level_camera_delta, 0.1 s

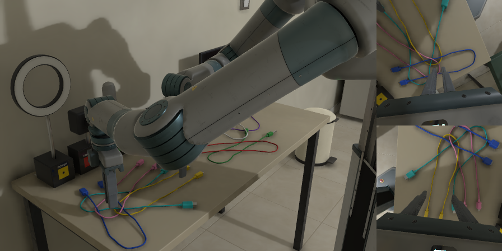R -55 607 1028, -8 99 -10, -77 0 64, 82. L -209 608 861, 0 100 0, 45 0 -89, 17. Base. Camera 1425, 0 41 91, 100 0 0

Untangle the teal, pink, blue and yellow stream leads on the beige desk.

R500504500 L499503500500501500500 B500500500
